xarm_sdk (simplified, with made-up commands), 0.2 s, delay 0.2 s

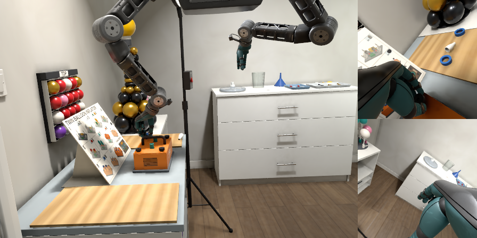R 371 -139 394, 0 0 -100, 100 -1 0, 96, tips 15 -12 123, 21 106 124, 4 106 125, -13 107 122. L 71 363 107, -1 0 -100, -52 -86 0, 16, tips 16 -29 124, 24 -60 125, 6 -61 125, -10 -41 61. Base. Camera -1239 100 476, 97 7 -22, 6 -100 -6
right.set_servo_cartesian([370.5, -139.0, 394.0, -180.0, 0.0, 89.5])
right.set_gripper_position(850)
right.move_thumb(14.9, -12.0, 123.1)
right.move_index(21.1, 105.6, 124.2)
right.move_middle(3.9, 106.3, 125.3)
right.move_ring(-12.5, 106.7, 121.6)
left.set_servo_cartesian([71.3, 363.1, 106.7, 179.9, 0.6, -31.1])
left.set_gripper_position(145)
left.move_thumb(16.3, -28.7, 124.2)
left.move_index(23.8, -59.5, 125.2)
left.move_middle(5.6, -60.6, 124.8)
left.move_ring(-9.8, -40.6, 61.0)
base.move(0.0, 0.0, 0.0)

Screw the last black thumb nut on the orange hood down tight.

right.set_servo_cartesian([370.3, -139.0, 394.0, -180.0, 0.0, 89.5])
left.set_servo_cartesian([71.7, 362.0, 106.9, 179.4, -0.1, -80.7])
left.set_gripper_position(12)
left.move_thumb(15.2, -42.3, 120.1)
left.move_index(22.6, -52.9, 123.0)
left.move_middle(5.4, -54.1, 122.0)
left.move_ring(-9.8, -41.1, 57.8)
base.move(-0.3, 0.0, 0.0)
